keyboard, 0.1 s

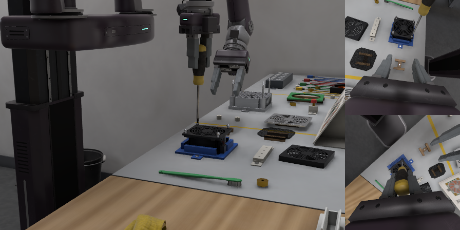R 67 133 1128, -1 100 0, 77 1 64, 30. L 147 221 1239, -26 74 -62, -92 1 40, 55. Base. Camera 1163, 0 23 97, 100 0 0

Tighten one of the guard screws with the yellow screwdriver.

R> d1 e13 x30
